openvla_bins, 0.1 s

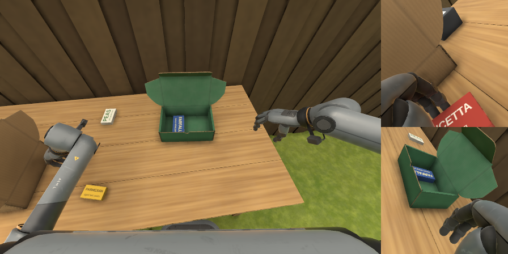R 298 22 591, -4 57 82, -72 -59 37, 63, tips 17 7 124, 27 87 125, 6 87 125, -16 87 121. L -488 129 625, 0 60 80, 100 4 -3, 51, tips 17 -13 124, 27 -81 125, 6 -82 125, -16 -82 121. Base. Head -1 53. Camera 641, 0 -60 -80

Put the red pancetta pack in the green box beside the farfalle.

128 128 128 128 128 128 169 128 128 128 128 128 128 128 128 128 128 128 128 126 110 127 128 128 128 97 128 128 128 128 128 128 128 128 128 128 128 128 128 128 128 128 128
